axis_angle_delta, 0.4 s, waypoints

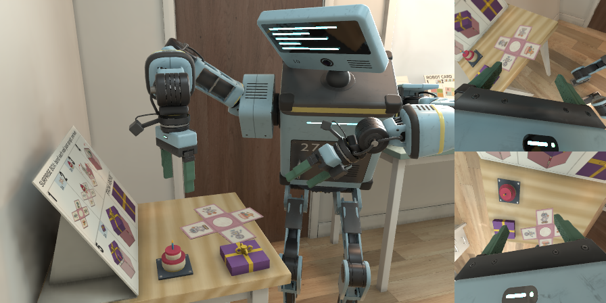R 560 -382 179, -1 0 -100, -69 -72 1, 93. L 393 -98 129, -11 -76 -64, -76 48 -43, 110. Base. Camera 1301 -122 492, -94 -18 -30, -19 98 -1

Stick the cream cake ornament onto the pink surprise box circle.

right position: 3.4 0.9 -2.7; rotation: 0.02 -0.05 -1.00 9.3
left position: -1.9 -2.0 -3.4; rotation: -0.68 0.39 0.62 15.0
base: 0.0 0.0 0.0
